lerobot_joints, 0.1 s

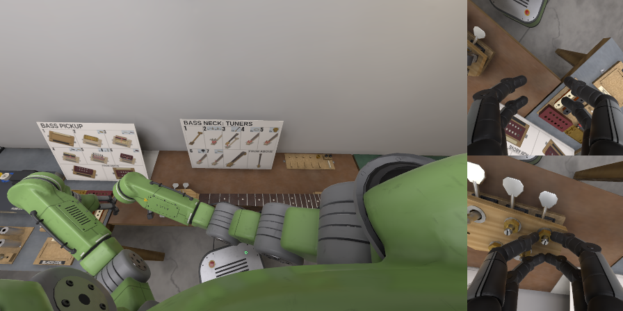R joints -55 28 8 66 131 117 105, 425 224 64, 21 0 -98, 0 100 0, 14, tips 18 -15 146, 18 15 146, -18 5 143, -18 -7 143. L joints 35 -25 72 65 121 147 19, 385 412 134, 0 0 -100, -39 92 0, 55, tips 19 36 147, 18 -36 147, -18 -36 147, -18 35 147. Torso joints 839. Base. Head -16 57. Camera 99 -17 792, 52 -15 -84, -28 -96 0
{"right_j1.pos": -55.2, "right_j2.pos": 27.7, "right_j3.pos": 8.3, "right_j4.pos": 66.2, "right_j5.pos": 130.9, "right_j6.pos": 116.8, "right_j7.pos": 104.9, "right_grip.pos": 11, "right_thumb_x.pos": 18.2, "right_thumb_y.pos": -15.0, "right_thumb_z.pos": 146.5, "right_index_x.pos": 18.4, "right_index_y.pos": 15.0, "right_index_z.pos": 146.3, "right_middle_x.pos": -18.4, "right_middle_y.pos": 5.2, "right_middle_z.pos": 143.2, "right_ring_x.pos": -18.4, "right_ring_y.pos": -6.9, "right_ring_z.pos": 143.3, "left_j1.pos": 35.1, "left_j2.pos": -25.3, "left_j3.pos": 72.4, "left_j4.pos": 65.1, "left_j5.pos": 120.8, "left_j6.pos": 147.0, "left_j7.pos": 18.6, "left_grip.pos": 44, "left_thumb_x.pos": 18.5, "left_thumb_y.pos": 35.7, "left_thumb_z.pos": 147.0, "left_index_x.pos": 18.4, "left_index_y.pos": -35.6, "left_index_z.pos": 146.7, "left_middle_x.pos": -18.4, "left_middle_y.pos": -35.8, "left_middle_z.pos": 146.8, "left_ring_x.pos": -18.4, "left_ring_y.pos": 35.3, "left_ring_z.pos": 146.9, "t1.pos": 839.0, "forward.pos": 0.0, "left.pos": 0.0, "turn_left.pos": 0.0, "pan.pos": -16.0, "tilt.pos": 57.0}

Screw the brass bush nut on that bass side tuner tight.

{"right_j1.pos": -55.8, "right_j2.pos": 32.1, "right_j3.pos": 5.9, "right_j4.pos": 62.0, "right_j5.pos": 126.0, "right_j6.pos": 121.8, "right_j7.pos": 131.8, "right_grip.pos": 0, "right_thumb_x.pos": 18.3, "right_thumb_y.pos": -4.3, "right_thumb_z.pos": 142.5, "right_index_x.pos": 18.4, "right_index_y.pos": -1.8, "right_index_z.pos": 139.4, "right_middle_x.pos": -18.4, "right_middle_y.pos": -1.2, "right_middle_z.pos": 140.5, "right_ring_x.pos": -18.4, "right_ring_y.pos": -0.3, "right_ring_z.pos": 140.6, "left_j1.pos": 35.0, "left_j2.pos": -25.3, "left_j3.pos": 72.4, "left_j4.pos": 65.0, "left_j5.pos": 120.8, "left_j6.pos": 147.0, "left_j7.pos": 18.7, "left_grip.pos": 44, "left_thumb_x.pos": 18.5, "left_thumb_y.pos": 35.7, "left_thumb_z.pos": 147.0, "left_index_x.pos": 18.4, "left_index_y.pos": -35.2, "left_index_z.pos": 146.3, "left_middle_x.pos": -18.4, "left_middle_y.pos": -35.8, "left_middle_z.pos": 146.9, "left_ring_x.pos": -18.4, "left_ring_y.pos": 35.2, "left_ring_z.pos": 147.0, "t1.pos": 838.8, "forward.pos": 0.0, "left.pos": -0.1, "turn_left.pos": 0.0, "pan.pos": -16.0, "tilt.pos": 57.0}
